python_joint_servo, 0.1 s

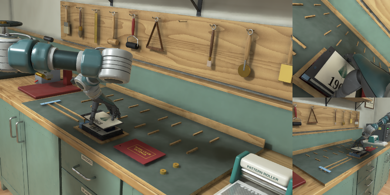R joints 88 83 -115 127 37 -64 87, 426 -329 77, -7 1 -100, 90 -43 -6, 96, tips 12 -11 123, 24 127 113, 3 113 126, -15 127 112, -27 75 110. Torso joints 710. Base. Camera -765 -840 612, 92 24 -31, 27 -96 6
arm.servo_j([1.540, 1.443, -2.007, 2.209, 0.641, -1.118, 1.517])
arm.gripper.move(0.096)
arm.move_thumb(0.012, -0.011, 0.123)
arm.move_index(0.024, 0.127, 0.113)
arm.move_middle(0.003, 0.113, 0.126)
arm.move_ring(-0.015, 0.127, 0.112)
arm.move_little(-0.027, 0.075, 0.110)
torso.move(0.710)
base.move(0.000, 0.000, 0.000)

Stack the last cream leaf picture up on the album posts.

arm.servo_j([1.537, 1.448, -2.007, 2.192, 0.651, -1.136, 1.477])
arm.move_thumb(0.012, -0.005, 0.125)
arm.move_middle(0.004, 0.108, 0.127)
